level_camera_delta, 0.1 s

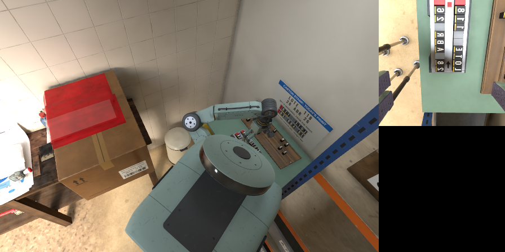R 357 970 594, 0 100 0, 89 0 45, 120. Base. Camera 1209, 0 82 57, 100 0 0

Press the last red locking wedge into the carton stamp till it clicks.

done
